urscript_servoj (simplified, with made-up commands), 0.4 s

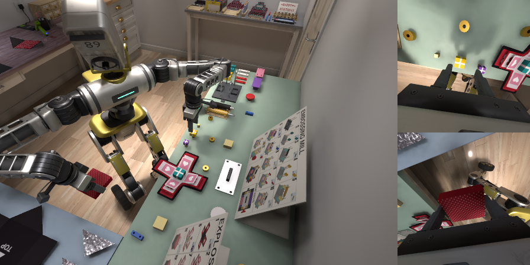R joints 92 82 -80 123 -67 94 -69, 310 -282 104, -12 28 -95, -92 -39 0, 86. L joints 88 58 -76 133 -82 100 -78, 314 195 93, 0 0 -100, 45 -89 0, 52. Torso joints 294. Base. Camera 832 -266 774, -50 48 -72, 67 74 2
right: servoj([1.5980, 1.4337, -1.3961, 2.1523, -1.1618, 1.6323, -1.2087])
right: rq_move(55)
left: servoj([1.5439, 1.0103, -1.3186, 2.3173, -1.4243, 1.7495, -1.3591])
left: rq_move(134)
set_torso([0.294])
set_base([0.000, 0.000, 0.0000])

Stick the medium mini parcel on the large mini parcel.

right: servoj([1.5972, 1.4335, -1.3969, 2.1533, -1.1639, 1.6314, -1.2083])
right: rq_move(61)
left: servoj([1.5012, 1.0659, -1.3784, 2.3502, -1.4931, 1.6893, -1.3811])
set_base([0.000, 0.000, -0.0002])
